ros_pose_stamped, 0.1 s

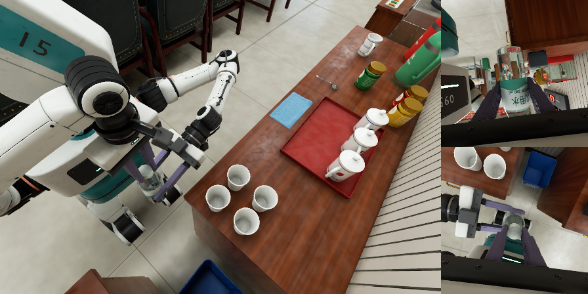R 312 28 1052, 0 1 -100, 16 -99 -1, 30. L 312 19 949, 4 -95 -31, 100 4 0, 54. Camera 555 -37 1513, -29 44 -85, 75 65 8
right_pose: {position: {x: 0.3118, y: 0.0281, z: 1.0518}, orientation: {x: -0.997, y: -0.083, z: 0.001, w: 0.004}}
right_gripper: {position: 0.0305}
left_pose: {position: {x: 0.3115, y: 0.0188, z: 0.9485}, orientation: {x: 0.561, y: 0.583, z: -0.408, w: 0.423}}
left_gripper: {position: 0.0540}

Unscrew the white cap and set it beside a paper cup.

right_pose: {position: {x: 0.3109, y: 0.0284, z: 1.0495}, orientation: {x: -0.952, y: -0.307, z: 0.001, w: 0.003}}
right_gripper: {position: 0.0240}
left_pose: {position: {x: 0.3115, y: 0.0191, z: 0.9500}, orientation: {x: 0.561, y: 0.583, z: -0.408, w: 0.423}}
left_gripper: {position: 0.0494}
